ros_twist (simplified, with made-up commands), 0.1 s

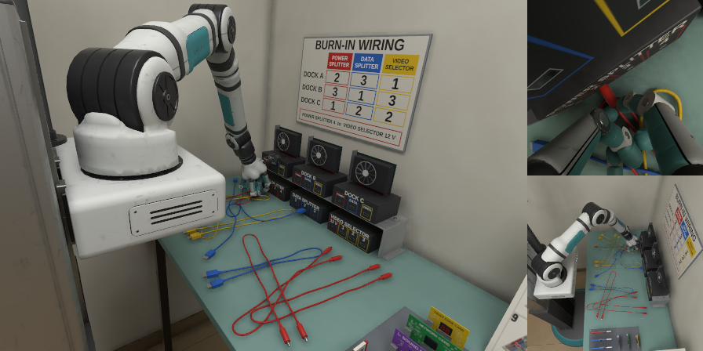R 611 407 823, 48 0 -88, -88 -1 -48, 39, tips 0 28 100, 9 3 144, 16 22 108, -16 22 108, -8 4 144. Base. Camera -40 -470 1305, 55 75 -36, 82 -58 6

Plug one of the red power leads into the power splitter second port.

twist: {linear: {x: 0.000, y: 0.000, z: 0.000}, angular: {x: 0.00, y: 0.00, z: 0.00}}
gripper: {position: 0.039}
thumb: {thumb_x: 0.000, thumb_y: 0.000, thumb_z: 0.000}
index: {index_x: 0.000, index_y: 0.000, index_z: 0.000}
middle: {middle_x: 0.000, middle_y: 0.000, middle_z: 0.000}
ring: {ring_x: 0.000, ring_y: 0.000, ring_z: 0.000}
little: {little_x: 0.000, little_y: 0.000, little_z: 0.000}
cmd_vel: {linear: {x: 0.000, y: 0.000}, angular: {z: 0.00}}
